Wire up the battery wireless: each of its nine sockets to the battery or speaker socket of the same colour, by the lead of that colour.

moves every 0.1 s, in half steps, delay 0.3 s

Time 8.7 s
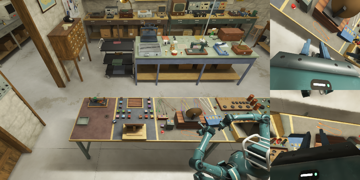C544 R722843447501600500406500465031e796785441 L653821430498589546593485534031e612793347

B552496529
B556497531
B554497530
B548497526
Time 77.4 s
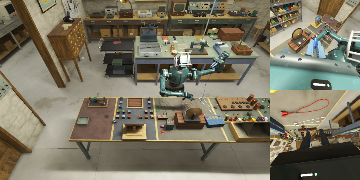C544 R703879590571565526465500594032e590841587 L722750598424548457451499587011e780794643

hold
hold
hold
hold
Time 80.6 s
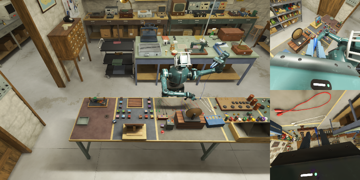C544 R710881592572564526466500594032e596842586 L722750598424548457451499587011e780794643

hold
hold
hold
hold
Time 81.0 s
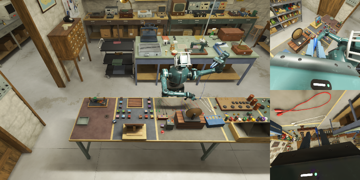C544 R710881592572564526466500594032e596842586 L722750598424548457451499587011e780794643

hold
hold
hold
hold
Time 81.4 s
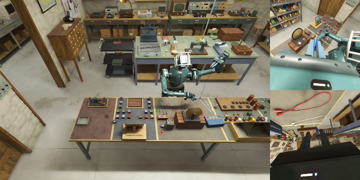C544 R710881592572564526466500594032e596842586 L722750598424548457451499587011e780794643

hold
hold
hold
R515504506499500502500
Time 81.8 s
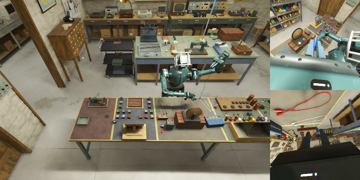C544 R710881592572564526466500594032e596842586 L722750598424548457451499587011e780794643

R533508515497500505505
R550510521496500507500
R560512524494500508505
R560514527495500506500
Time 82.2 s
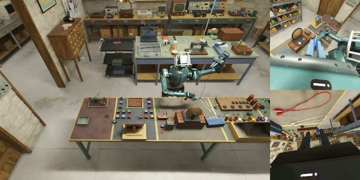C544 R711882592572565526466500594032e598842586 L722750598424548457451499587011e780794643

R557516525496500507500
R544516519
R534514513
R527514509
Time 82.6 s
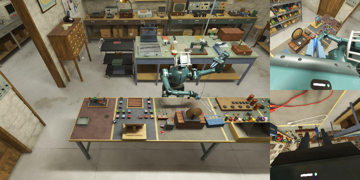C544 R724884598568570524466501594040e612839587 L722750598424548457451499587011e780794643

R520512508498500499500
R512508504
hold
hold
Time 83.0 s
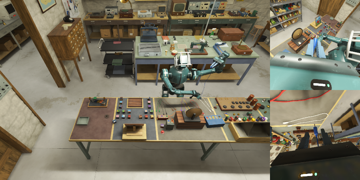C544 R732888601566571523466501594040e621839589 L722750598424548457451499587011e780794643

R500500500500500500460
hold
hold
hold
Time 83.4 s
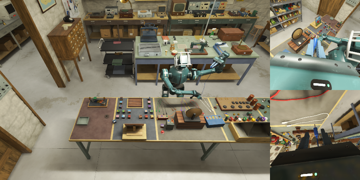C544 R733889601566571523466502594040e623840589 L722750598424548457451499587011e780794643

hold
hold
hold
hold
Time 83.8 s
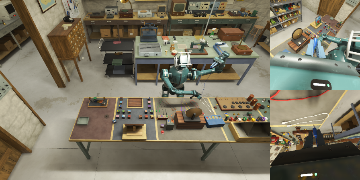C544 R733889601566571523466502594013e623840589 L722750598424548457451499587011e780794643

R479492496 L491520495501496498500
R455482492 L480544490504492497500
R425472484 L467574481509488496500
R404464481 L458598476513486493500
R389460479502500501500 L451610472514482491500e519536512
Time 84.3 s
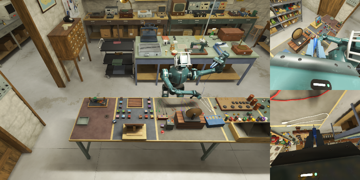C544 R732888601566571523466502594012e621839589 L721751598424548456450500586011e781795643

R387458479 L449612471513480493500e512526511
R385458479 L449610471513480493500e508520502
R385458479 L450612470514480491500e503510495
R385458479 L449612469512480490500
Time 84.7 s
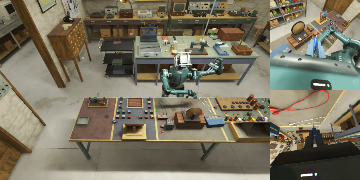C544 R712881597567571522466502594012e601834585 L713771593432555452440495580011e785802645

R385458479 L448610471511478492500
R386458477 L448610471510476494500
R384458476 L446610470510476494500
R383458478 L444608469511476492500e468464449
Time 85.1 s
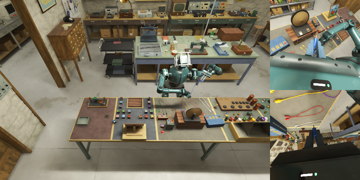C544 R687872593567571522466502594012e576830589 L701796586444564448428493569011e786805644

R383456478 L444608469511476492500e457458439
R383456478 L448608471510476494500e447462429
R386458477 L449608471507476495500e437468422
R384458476 L452612471505476494500e424478413
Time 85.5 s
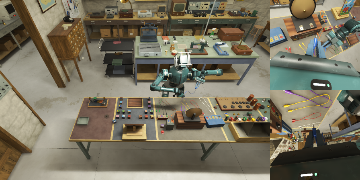C544 R662862588566571522466502594012e555829600 L689820579457571444416492554011e781800635

R381458477 L454612472505476494500e415492408
R381456477 L456612472505476494500e408506407
R388458478 L456614472505478496500e404524412
R402464481 L457616473505478496500e405540419
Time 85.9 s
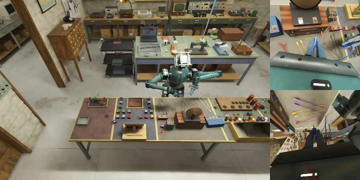C544 R637853583566571522466502594012e540827613 L678845573471576442408493538011e767793618

R422472484 L459616474503478495500e405554426
R449480489 L463616476503480495500e409566437
R472490492 L465616477502482496500e414574449
R488496496 L465614475502482496500e419580460
